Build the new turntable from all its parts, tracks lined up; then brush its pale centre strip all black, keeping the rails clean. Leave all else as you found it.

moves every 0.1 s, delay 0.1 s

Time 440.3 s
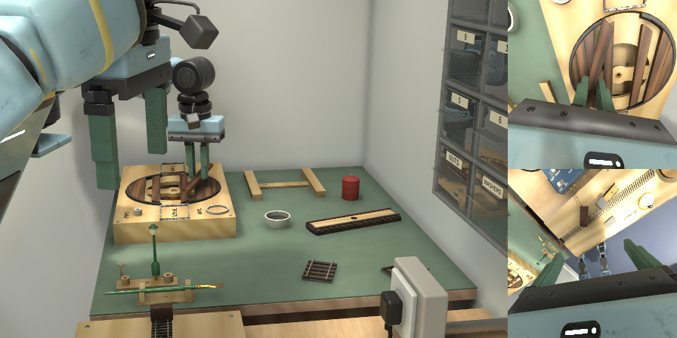C518 R471552411500600500477500403110e443531347 L467612577501600499401501512016e392555597

L473502498500483501500e474502494
L476504498500485501500e477502494
L483503499500489500500
L490502499500494500500
L494503500500497501500
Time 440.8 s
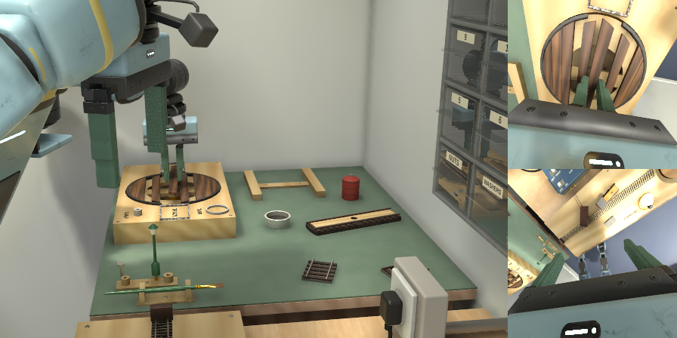C518 R471552411500600500477500403110e443531347 L457613577501600499401501489016e382556595

L497502500500498500500
hold
L499501500
hold
hold
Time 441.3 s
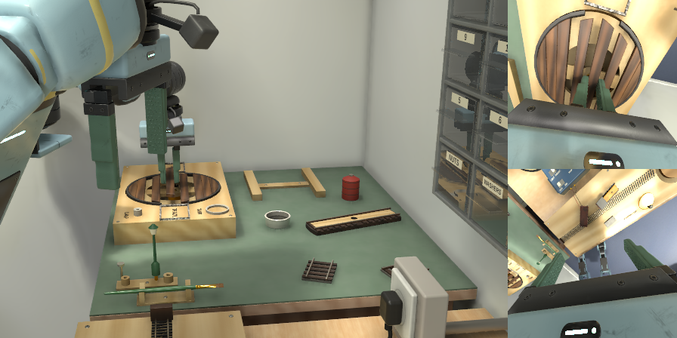C518 R471552411500600500477500403110e443532347 L455614576500600499401500487016e380555594

hold
L500505500500500501500
L500509500
L497509500
L494506500
L492503499
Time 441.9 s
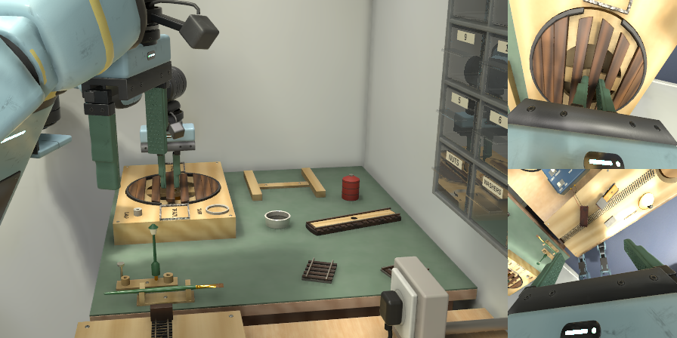C518 R471552411500600500477500403110e443532347 L455617576499600499401499487016e380555594

L493501499
hold
L498501500500500501510
L499501500500500501505
hold
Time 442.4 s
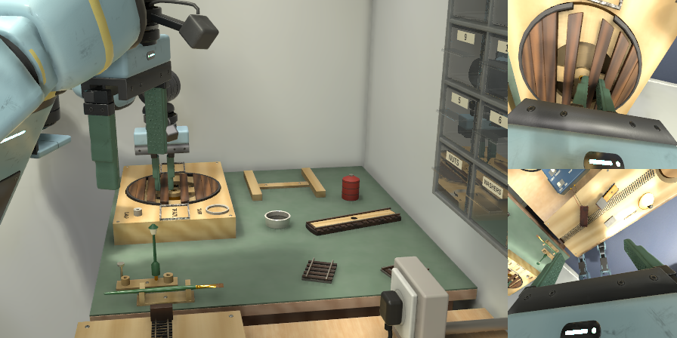C518 R471552411500600500477500403110e443532347 L452618576499600499401499487022e378555593

hold
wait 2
L500493500
L500488500e497502500
L505492500500501499500
L510499501
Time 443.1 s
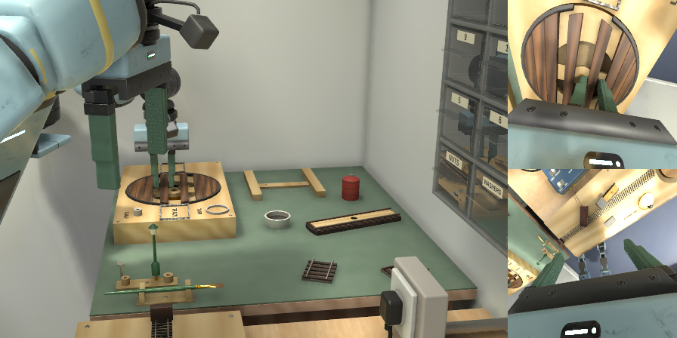C518 R471552411500600500477500403110e443531347 L452616576499600499401499487021e377555593

L512502501
L512501501501500500500
hold
L502500501
hold
